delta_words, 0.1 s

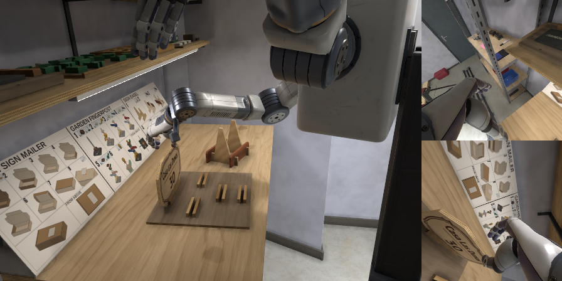R -175 393 994, 9 82 57, -99 1 14, 40, tips 15 19 124, 24 74 125, 7 74 125, -10 40 66, -22 39 60. L -97 33 580, -21 96 21, 37 -12 92, 96, tips 15 12 123, 21 -106 124, 4 -106 125, -13 -107 122, -28 -104 102. Base. Camera 1488, -2 36 93, 100 5 0

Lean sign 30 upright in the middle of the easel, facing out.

R right 1 down 9 away 3 tipaway 0 open 1t500500500i500501500r500500499l500500500 L right 1 up 1 away 2t500500500 B500500500
